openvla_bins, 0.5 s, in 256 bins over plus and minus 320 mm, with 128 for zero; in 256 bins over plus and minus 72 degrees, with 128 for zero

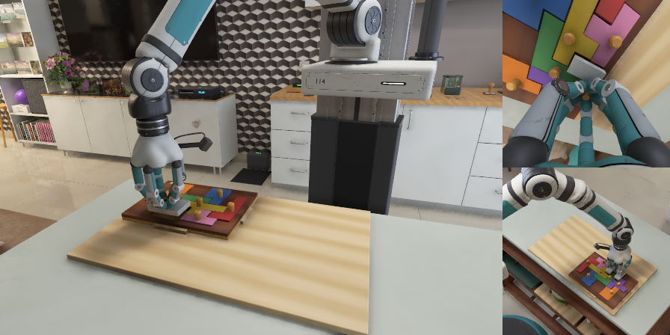R -185 69 658, 3 93 38, -71 29 -64, 9, tips 0 -12 147, 11 -4 147, 7 10 146, -7 10 147, -12 -4 147. Camera 376, -3 -92 -38

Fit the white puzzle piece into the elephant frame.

128 128 129 128 128 128 0 128 128 128 128 128 128 128 128 128 128 128 128 128 128 128
